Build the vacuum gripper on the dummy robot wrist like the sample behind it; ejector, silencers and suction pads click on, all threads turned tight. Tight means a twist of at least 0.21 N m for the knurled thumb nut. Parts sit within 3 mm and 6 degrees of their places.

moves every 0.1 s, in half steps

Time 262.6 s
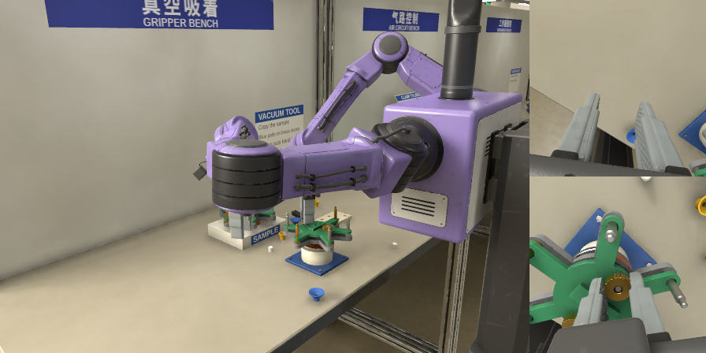C516 R529618528500600500493500600025e586505549 L487600468500600500531500595037e496541385

R500498500502648498500
R500498500500640498511
R500498500502602500500
R500498502502550500500
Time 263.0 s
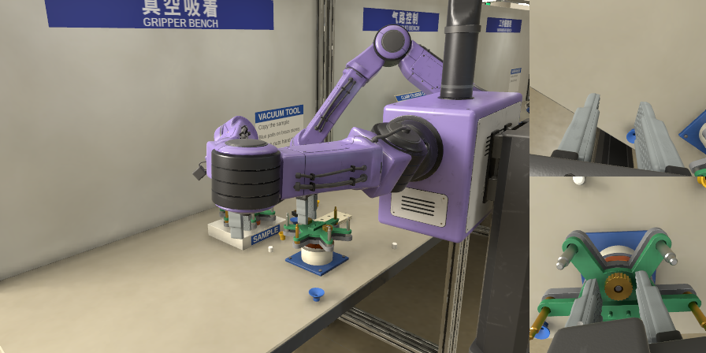C516 R529618528500600500564500577036e584501538 L487600468500600500531500595037e496541385

R500500500500478500500e503504515
R502502502500418500500
R500502502500378500500
R500500502500360500500e510528571
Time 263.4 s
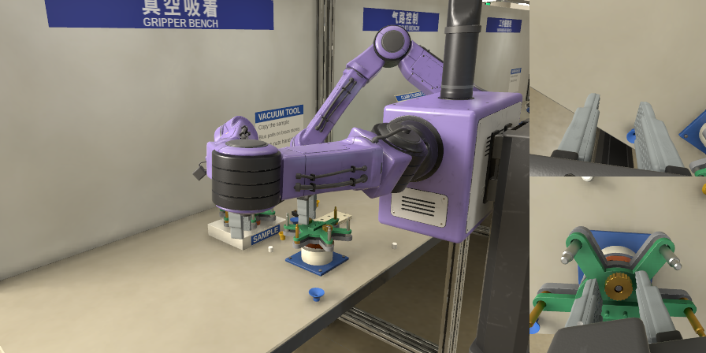C516 R529618528500600500542500591036e585502542 L487600468500600500531500595037e496541385

R500500500500356500500
R500500500500356500500
R500500500500356500500
R500500500500354500500e513544566
